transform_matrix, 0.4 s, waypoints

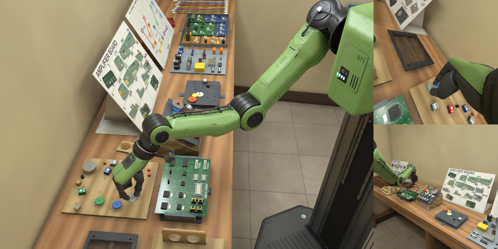R 709 -118 73, 0 0 -100, 100 9 0, 4, tips 15 33 125, 15 60 126, 6 44 65, -10 42 57. Base. Camera 800 568 894, -28 -71 -64, -92 38 -2
matrix: -0.089 0.996 -0.002 0.709 0.996 0.089 0.000 -0.118 0.001 -0.002 -1.000 0.073; gripper: 0.004; thumb: 0.015 0.033 0.125; index: 0.015 0.060 0.126; middle: 0.006 0.044 0.065; ring: -0.010 0.042 0.057
base: 0.000 0.000 0.000

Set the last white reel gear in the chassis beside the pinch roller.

matrix: -0.090 0.996 -0.002 0.709 0.996 0.090 0.001 -0.118 0.001 -0.002 -1.000 0.084; gripper: 0.000; thumb: 0.015 0.040 0.123; index: 0.016 0.052 0.124
